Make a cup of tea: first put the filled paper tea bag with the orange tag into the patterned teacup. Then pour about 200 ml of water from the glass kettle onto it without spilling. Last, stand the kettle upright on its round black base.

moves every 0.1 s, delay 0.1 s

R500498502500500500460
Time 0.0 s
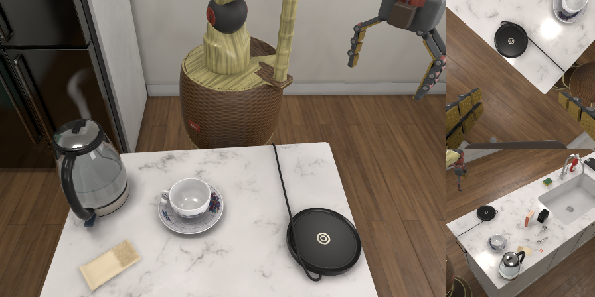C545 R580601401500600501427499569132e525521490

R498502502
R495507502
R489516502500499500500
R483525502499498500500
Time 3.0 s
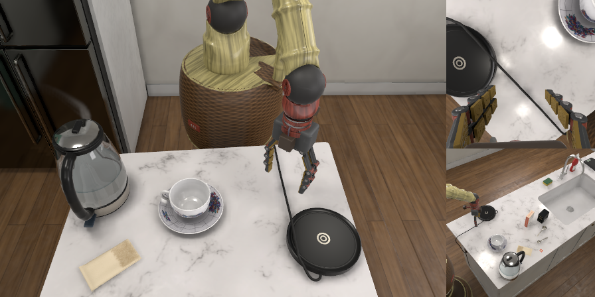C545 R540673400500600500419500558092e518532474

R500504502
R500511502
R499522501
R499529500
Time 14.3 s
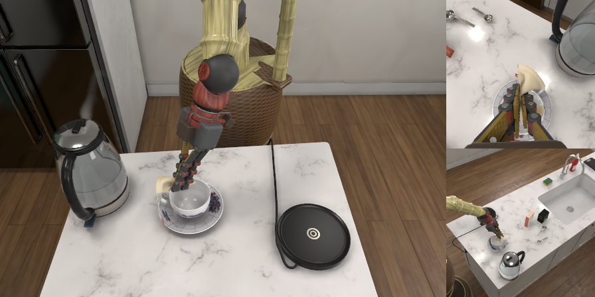C545 R476662386465589471437500577002e500529482

R504496506
R501498502
hold
hold
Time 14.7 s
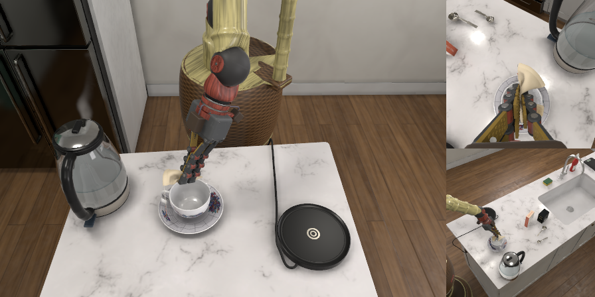C545 R478661388464588470437500577002e502528486

hold
hold
R500498503
R500498503
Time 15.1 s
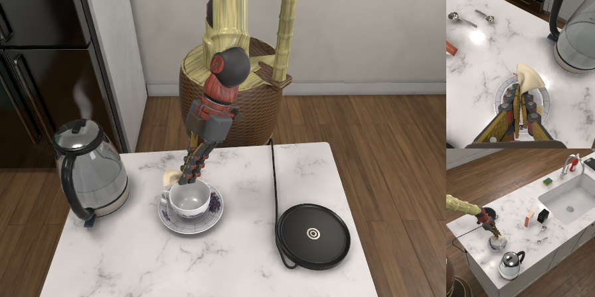C545 R478661388464588470437500577002e502528486

hold
hold
R500503501
R500509501
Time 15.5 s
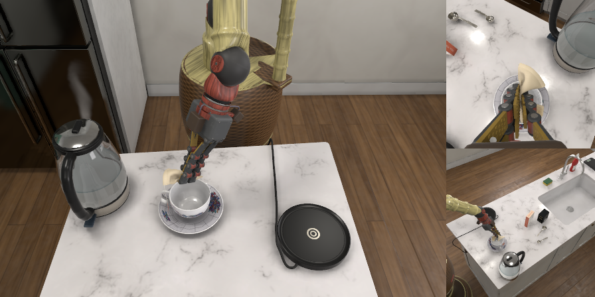C545 R478661388464588470437500577002e502528486

R499518501
R498525501501500499500
R498527502503500496500
R498524503505500494500
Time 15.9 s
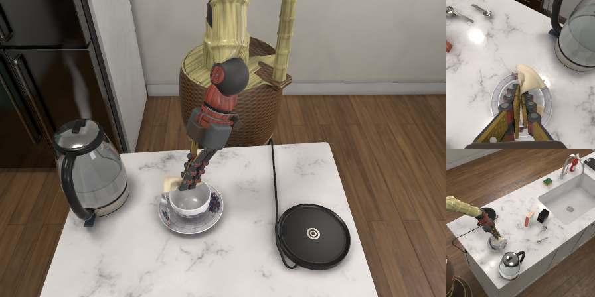C545 R478668388464589471437500577002e502531481

R498519504507500491500
R498517506509500488500
R499515506509500487500
R499514505509500488500
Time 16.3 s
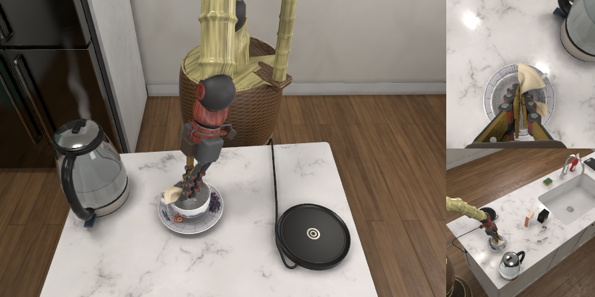C545 R477678389475595481437499577002e498533473

R500510504507500491500
R500506503504500494520
hold
R500499502
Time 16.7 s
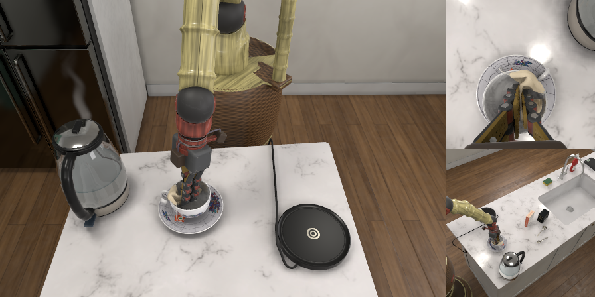C545 R477683390488599490437500577002e494536466

R500498502500500500500
hold
hold
hold
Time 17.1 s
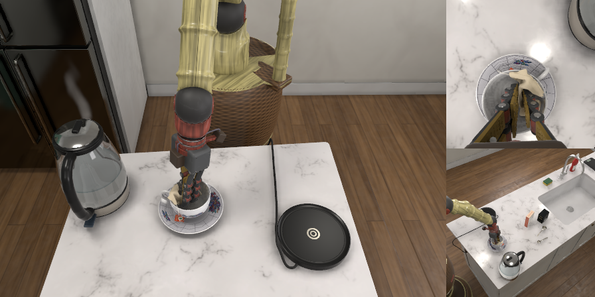C545 R477683390489599491437500577012e494536466

hold
hold
hold
R500496502500500500504
R500492501
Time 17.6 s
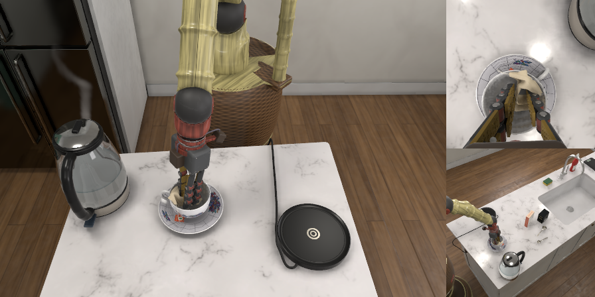C545 R477683390489599491437500577022e494536466

R500486501
R500479502500500500524
R500471502
R500466501500499500500
